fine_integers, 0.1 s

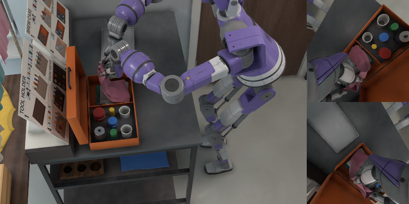R 633 -36 978, 77 26 -58, -60 2 -80, 0, tips 15 41 126, 19 53 126, 3 49 127, -12 47 122. L 633 39 978, 78 -25 -58, 60 3 80, 0, tips 15 -39 126, 22 -51 126, 4 -48 126, -13 -47 121. Base. Camera 529 1314 2507, -6 -58 -81, -99 12 -2
63348,-3640,97796,-16741,15023,-5742,0,1474,4076,12582,1928,5276,12619,330,4904,12662,-1230,4679,12193,63341,3917,97803,16675,15082,5805,0,1494,-3887,12602,2176,-5089,12573,353,-4793,12612,-1264,-4680,12143,0,0,0

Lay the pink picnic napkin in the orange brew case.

65216,-3626,95426,-16724,15008,-5761,0,1647,6401,11689,1941,3767,12007,446,4191,12285,-1230,4763,12115,65210,3959,95401,16670,15036,5891,0,1708,-6343,11702,2009,-3989,12070,455,-4111,12212,-1261,-4744,12116,-9,1,0
